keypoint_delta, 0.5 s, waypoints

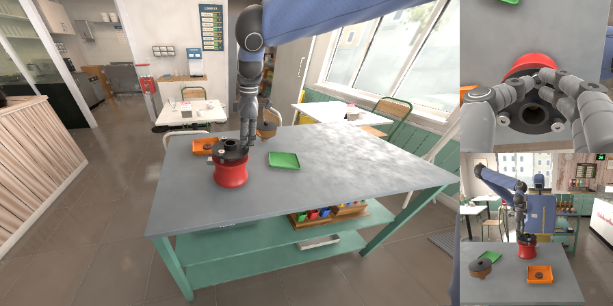R 61 306 528, 0 100 0, 3 0 -100, 6, tips 0 -15 176, 15 13 177, -15 15 177. Camera 1335, 0 57 82, 100 0 0

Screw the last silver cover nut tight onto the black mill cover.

R501504498517499484484499512t500504499i500499499m500497499
